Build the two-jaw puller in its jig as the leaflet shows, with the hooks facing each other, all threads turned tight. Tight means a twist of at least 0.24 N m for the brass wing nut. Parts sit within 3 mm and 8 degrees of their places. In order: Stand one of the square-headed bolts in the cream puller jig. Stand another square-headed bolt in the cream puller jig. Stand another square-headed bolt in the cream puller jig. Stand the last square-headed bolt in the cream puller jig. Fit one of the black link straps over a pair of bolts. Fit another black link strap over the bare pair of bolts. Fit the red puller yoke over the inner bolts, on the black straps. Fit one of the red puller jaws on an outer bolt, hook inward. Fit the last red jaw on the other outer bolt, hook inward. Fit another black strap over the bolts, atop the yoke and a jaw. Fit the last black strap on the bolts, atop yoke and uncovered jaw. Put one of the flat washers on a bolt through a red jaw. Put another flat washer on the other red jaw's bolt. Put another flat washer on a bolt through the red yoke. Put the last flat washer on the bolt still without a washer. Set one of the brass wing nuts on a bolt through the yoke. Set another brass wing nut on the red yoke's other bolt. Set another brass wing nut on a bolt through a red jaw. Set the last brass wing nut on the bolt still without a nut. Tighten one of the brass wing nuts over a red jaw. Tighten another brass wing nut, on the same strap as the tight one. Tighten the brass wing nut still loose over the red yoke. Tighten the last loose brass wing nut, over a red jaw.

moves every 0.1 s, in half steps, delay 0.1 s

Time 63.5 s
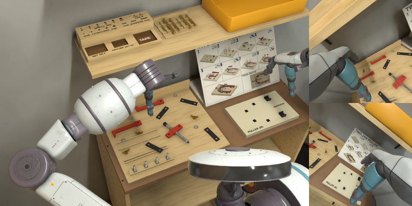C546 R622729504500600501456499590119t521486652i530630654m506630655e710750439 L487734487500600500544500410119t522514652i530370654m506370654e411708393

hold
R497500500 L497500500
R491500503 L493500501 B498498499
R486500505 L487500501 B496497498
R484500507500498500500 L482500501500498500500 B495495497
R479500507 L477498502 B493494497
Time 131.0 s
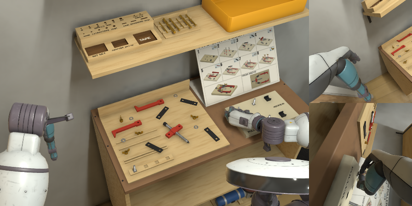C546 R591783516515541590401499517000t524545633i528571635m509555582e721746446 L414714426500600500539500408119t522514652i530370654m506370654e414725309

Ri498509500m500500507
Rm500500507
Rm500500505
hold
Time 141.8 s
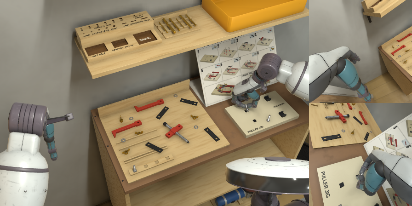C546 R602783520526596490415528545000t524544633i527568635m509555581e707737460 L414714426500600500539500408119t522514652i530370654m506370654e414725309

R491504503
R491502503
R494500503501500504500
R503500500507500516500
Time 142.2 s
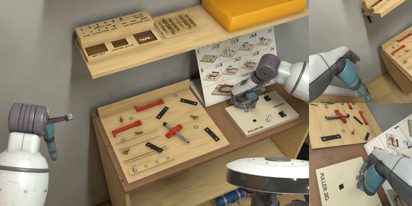C546 R600783521526596490415528545000t524544633i527568635m509555581e707737461 L414714426500600500539500408119t522514652i530370654m506370654e414725309

R509500497509500527500
R511500495512500533500
R511502495514500534500
R510502496514500531500
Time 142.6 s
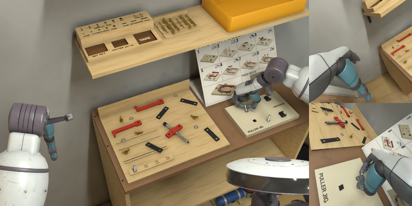C546 R601783520504600499411504546000t524544633i527568635m509555581e718739451 L414714426500600500539500408119t522514652i530370654m506370654e414725309

R510504496511500528500
R507504499505500517500
R504504499
hold
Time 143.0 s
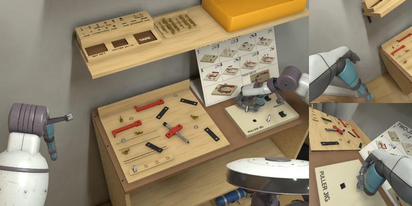C546 R602784520492600504412491546000t524544633i527568635m509555581e723740444 L414714426500600500539500408119t522514652i530370654m506370654e414725309

R500500500499500499500
hold
hold
hold
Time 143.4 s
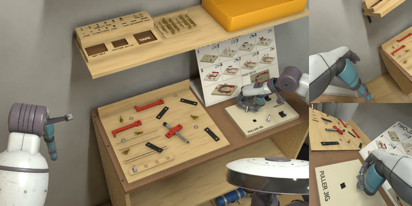C546 R602784520492600503412492546000t524544633i527568635m509555581e723740444 L414714426500600500539500408119t522514652i530370654m506370654e414725309

Rt500502499i500498499
Rt500500499i500499500
Rt500499500i500501500
Rt500499500
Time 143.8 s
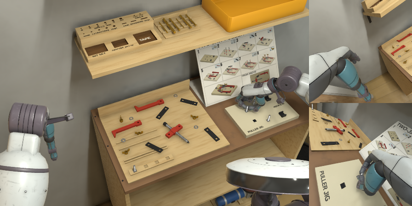C546 R602784520492600503412492546000t524543633i527568635m509555581e723740444 L414714426500600500539500408119t522514652i530370654m506370654e414725309

Rt500499500i500502500
hold
Rt500494501i499506500m500500501
Rt501492501i499510500m500499506
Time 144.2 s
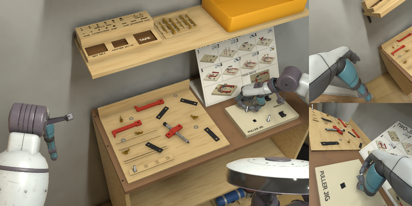C546 R602784520492600503412492546000t524542633i527570635m509555581e723740444 L414714426500600500539500408119t522514652i530370654m506370654e414725309

Ri499509500m500500508
Rt500498500m500500508
Rt500501500m500500506
hold
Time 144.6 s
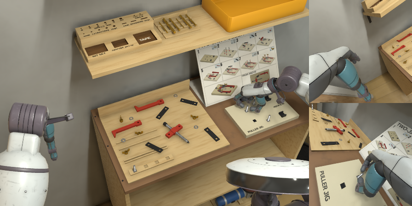C546 R602784520492600503412492546011t524536634i526580635m509554591e723740444 L414714426500600500539500408119t522514652i530370654m506370654e414725309

R500494500m500500502
R500486500
R500474500
R500464500e496486504
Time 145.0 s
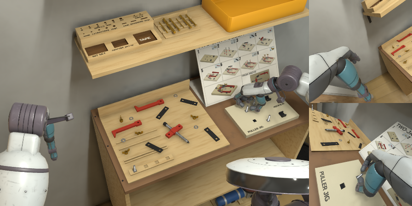C546 R602781520492600504412492546010t524537634i526580636m509554592e723740444 L414714426500600500539500408119t522514652i530370654m506370654e414725309

R500460500
R500462500
R500474500
hold
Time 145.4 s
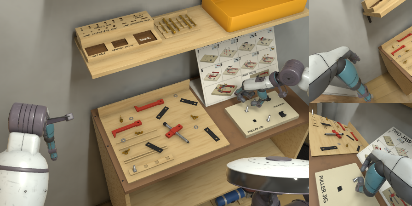C546 R602774520492600504412492546010t524537634i526580635m509554592e722737445 L414714426500600500539500408119t522514652i530370654m506370654e414724308

hold
hold
hold
R476496487
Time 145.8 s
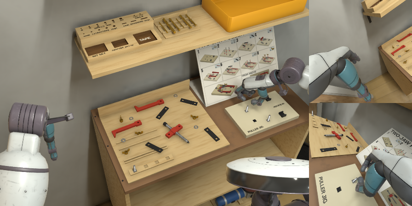C546 R602773520492600504412492546010t524537634i526580635m509554592e722737445 L414714426500600500539500408119t522514652i530370654m506370654e414724308

R451494472
R426496458501498499500
R410498450e463496542
R403500446500498500500e458494546
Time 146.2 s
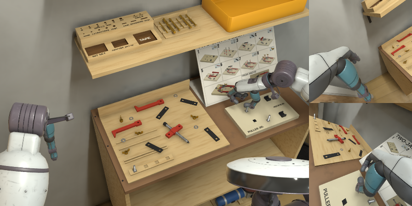C546 R585772510493600504411492545010t524537634i526580635m509554592e717737451 L414714426500600500539500408119t522514652i530370654m506370654e414724308

R405500445
R405500445499496501500
R406498446
R406502446501498501500e436498551
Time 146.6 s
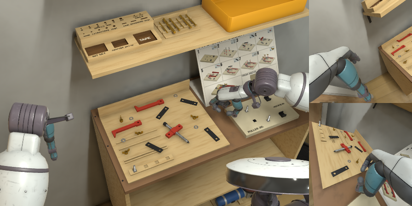C546 R567772500493600503410492544010t524537634i526580635m509554592e705738462 L414714426500600500539500408119t522514652i530370654m506370654e414725309

R405502445501498501500e430492551
R403500446
R403498446501498501500
R405502445501496501500
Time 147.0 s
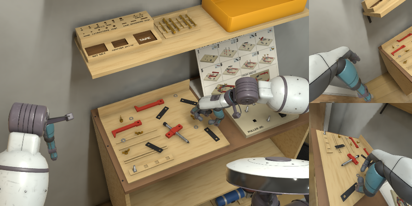C546 R544772487492600504410491542010t524537634i526580635m509554592e688737474 L414714426500600500539500408119t522514652i530370654m506370654e414725309

R405500445e410494545
R406500446e405492542
R406498446500498500500e399496539
R405500445e395496535
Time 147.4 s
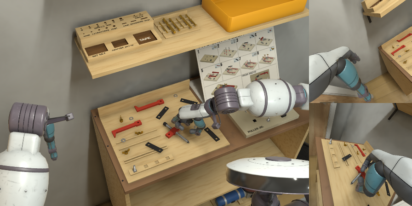C546 R526773476492600504409491541010t524537634i526580635m509554592e667736483 L414714426500600500539500408119t522514652i530370654m506370654e414725309

R403500446500496503500e393496528
R403500446e395498524
R406502446501498501500e389498518
R406500446501498501500e389496512
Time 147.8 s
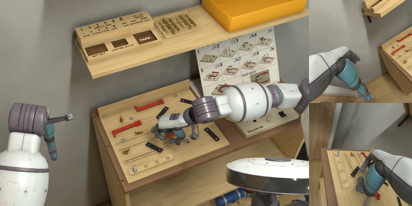C546 R505773465492600503409491540010t524537634i526580636m509554592e643735489 L414714426500600500539500408119t522514652i530370654m506370654e414725309

R405500445e390496507
R406500446501498501500e390498501
R410500448e397498497
R429506458501498501500e419500494
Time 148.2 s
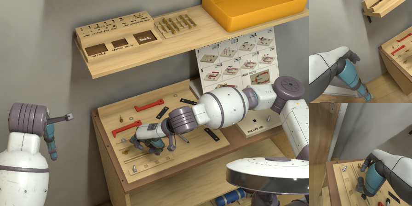C546 R483773452492600504408491538010t524537634i526580636m509554592e619734489 L414714426500600500539500408119t522514652i530370654m506370654e414725309

R450508471
R475506485
hold
hold
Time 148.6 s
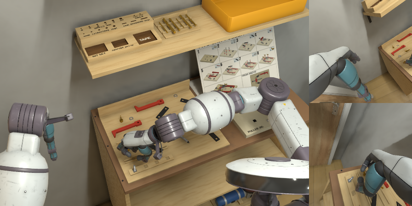C546 R478774449491600504408490538010t524537634i526580636m509554592e611735488 L414714426500600500539500408119t522514652i530370654m506370654e414725309

hold
R499518487
R498536475
R496544476
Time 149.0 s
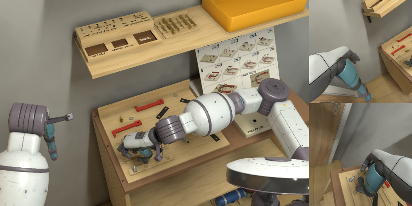C546 R478779446491599504408490538010t524537634i526580636m509554592e610737488 L414714426500600500539500408119t522514652i530370654m506370654e414725309

R497538486
R500532494e500516500
R501522499e504508501
R500510500
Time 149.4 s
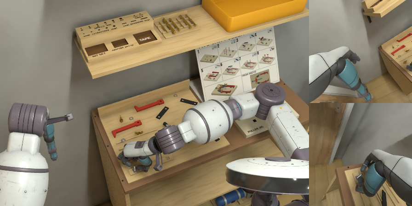C546 R478785445491599504408490538010t524537634i526580636m509554592e609741488 L414714426500600500539500408119t522514652i530370654m506370654e414725309

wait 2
R500500500
Rt500501500i500498500
Rt500505500i500495500
hold
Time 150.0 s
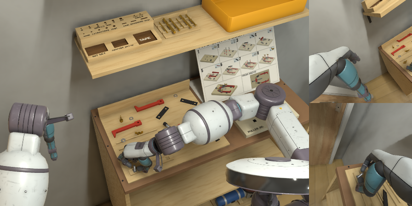C546 R477785445491599504408490538006t524539634i526577636m509554592e609741488 L414714426500600500539500408119t522514652i530370654m506370654e414725309

Ri501495500
Rt500503500i501495500
Ri501495500
Rt500503500i500495500
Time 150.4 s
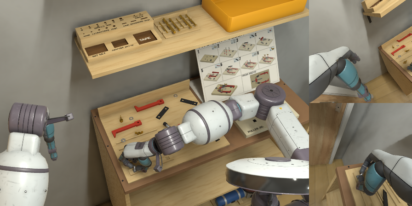C546 R477785444491599504408490538000t524543634i527571636m509554592e609741488 L414714426500600500539500408119t522514652i530370654m506370654e414725309

Rt500504500i500495500
Rt500504500i500495500
Rt500500499i500499499
Rt501502498i501497498m500500498
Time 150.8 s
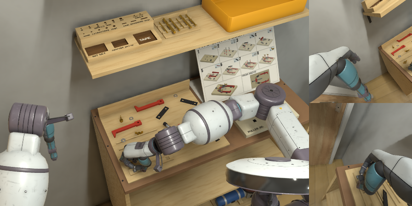C546 R477785445491599504408490538000t524544634i527568636m509554592e609741488 L414714426500600500539500408119t522514652i530370654m506370654e414725309

Ri501497497m500499496
Rt501504498i501496498
R500492500m500500496
R500484500m500500496
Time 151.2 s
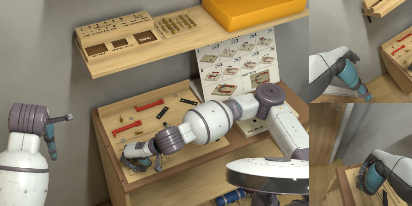C546 R477784445491599504408490538000t524544633i528568635m509554588e609741488 L414714426500600500539500408119t522514652i530370654m506370654e414725309

R500472500m500500496
R500466500m500500496
R500476500
Rm500501497
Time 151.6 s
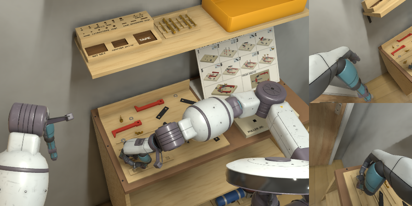C546 R478779444491599504408490538000t524544633i528568635m509554583e609738488 L414714426500600500539500408119t522514652i530370654m506370654e414725309

hold
hold
R504472501e503478500
R514448506e517464503
R546454522499502499500e547468505
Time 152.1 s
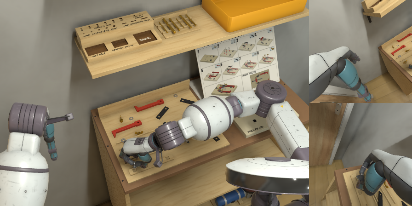C546 R479773445491599504408490538000t524544633i528568635m509554581e610734488 L414714426500600500539500408119t522514652i530370654m506370654e414725309

R581482538497502494500e585490510
R598494550496502493500e602496507
R600498548496502493500e606498503
R598498547497502491500e608496499
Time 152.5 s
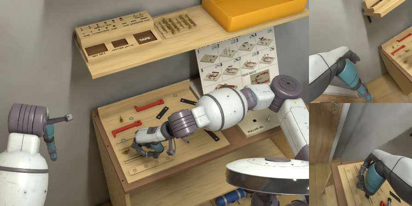C546 R498771454494600502408494540000t524544633i528568635m509554581e630732489 L414714426500600500539500408119t522514652i530370654m506370654e414725309

R600502545496500490500e605500493
R600502545496500490500e606502489
R600500548497502491500e606498483
R600500548497502491500e604496478
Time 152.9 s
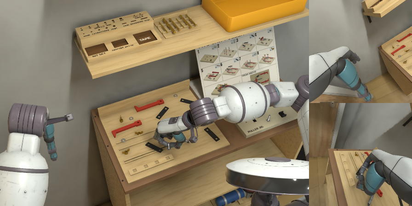C546 R517771463499600501408499540000t524544633i528568635m509554581e653733487 L414714426500600500539500408119t522514652i530370654m506370654e414725309

R600500548497502491500e599500473
R600500548496502490500e597502470
R600500548496502490500e592502466
R598500547497502491500e588498462
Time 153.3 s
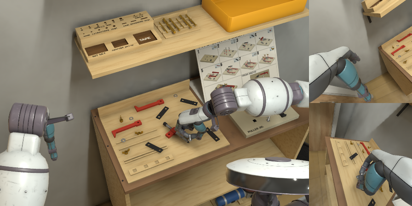C546 R541771474506600498409506541000t524544633i528568635m509554581e675733480 L414714426500600500539500408119t522514652i530370654m506370654e414725309

R598502547497502491500e586500459
R600500548497502491500e583500456
R600500548496500493500e577500453
R598500547496500493500e571502453
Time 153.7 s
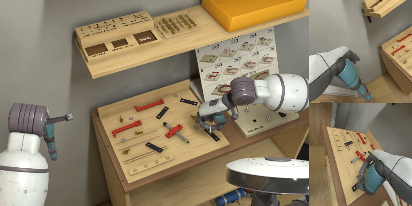C546 R563771484511599496410511542000t524544633i528568635m509554581e694733470 L414714426500600500539500408119t522514652i530370654m506370654e414725309

R598500547497502491500e566498453
R598500547497502491500
R600500545497502491500
R600500545497502491500
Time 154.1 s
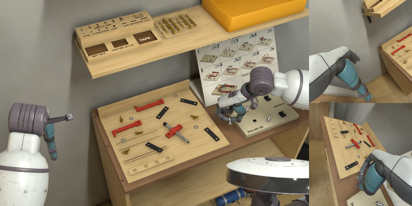C546 R582771493515599494411516543000t524544633i528568635m509554581e708734460 L414714426500600500539500408119t522514652i530370654m506370654e414725308

R598500547497502491500
R595506547496502490500e540498461
R586514542497502491500e532498467
R556532526e524504474
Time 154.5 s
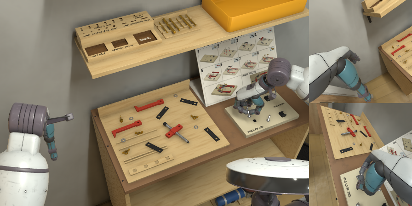C546 R605772504521597492413522544000t524544633i528568635m509554581e717734451 L414714426500600500539500408119t522514652i530370654m506370654e414725309

R522546509
R503532500500500497500
R497512500
hold
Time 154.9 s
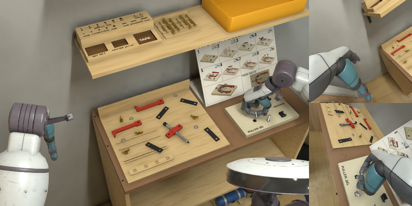C546 R608779505522597491413524544000t524544633i528568635m509554581e719736449 L414714426500600500539500408119t522514652i530370654m506370654e414725309

hold
R499512501499498496500
R497524503496496493500
R497522503497498494500
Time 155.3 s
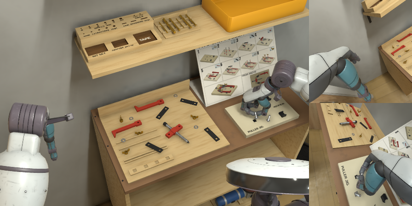C546 R608780505524597491413526543000t524544633i528568635m509554581e717736451 L414714426500600500539500408119t522514652i530370654m506370654e414725309

R499512501
R499508499
R499506499
R497504500
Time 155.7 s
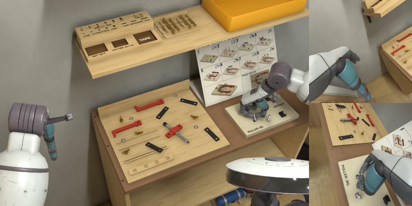C546 R608783506526596490414528542000t524544633i528568635m509554581e717737451 L414714426500600500539500408119t522514652i530370654m506370654e414725309

R494502503
R493502504500500503500
R493502504503500506500
R500500500507500516500
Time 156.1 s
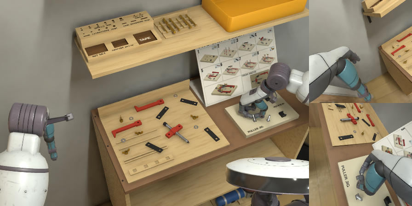C546 R606784506524597491413526542000t524544633i528568636m509554581e717737451 L414714426500600500539500408119t522514652i530370654m506370654e414725309

R506500497511500526500
R511502495512500533500
R513504496514500534500
R513504496514500531500
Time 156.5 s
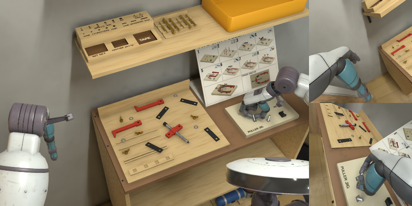C546 R607784506506600498410507543000t524544633i528568636m509554581e726738440 L414714426500600500539500408119t522514652i530370654m506370654e414725309

R511504497511500528500
R506506497505500517500
R503504500
hold
